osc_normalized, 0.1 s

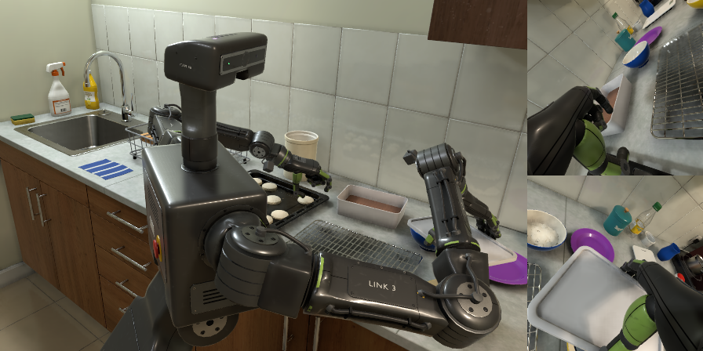R 557 -123 1073, 1 -1 -100, 100 -5 1, 96, tips 16 -26 115, 22 120 115, 4 120 117, -12 120 114, -28 112 97. L 453 325 992, 35 -7 -93, -83 45 -34, 38, tips 15 -11 114, 16 -84 115, 6 -44 75, -10 -41 66, -21 -40 59. Base. Camera -159 -734 1575, 35 85 -40, 93 -37 3

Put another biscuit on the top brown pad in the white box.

[0.000, 0.000, 0.000, 0.000, 0.000, 0.000, -1.00, 0.000, 0.000, 0.000, 0.000, 0.000, 0.000, 0.000, 0.000, 0.000, 0.000, 0.000, 0.000, 0.000, 0.000, 0.000, -0.060, 0.020, -0.015, 0.036, 0.012, -0.098, 0.20, 0.000, 0.000, 0.000, 0.000, 0.000, 0.000, 0.000, 0.000, 0.000, 0.000, 0.000, 0.000, 0.000, 0.000, 0.000, 0.000, 0.000, 0.000]
